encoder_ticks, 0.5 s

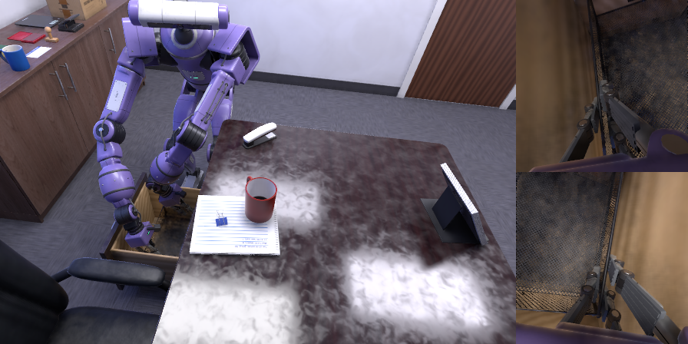R joints 83 33 -65 44 -94 38 -75, 691 -59 257, 15 38 -91, 99 -2 15, 8. L joints 108 6 -133 63 93 -62 3, 420 8 252, -13 47 -87, 99 7 -11, 7. Torso joints 156. Camera 1366 374 1485, -72 -3 -69, -10 99 7
2988,2429,1311,2551,979,2482,1198,8,3275,2120,537,2770,3107,1344,2081,7,156

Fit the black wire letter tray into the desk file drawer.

2966,2369,1357,2441,1036,2441,1088,0,3205,2102,585,2644,3089,1290,2008,0,155
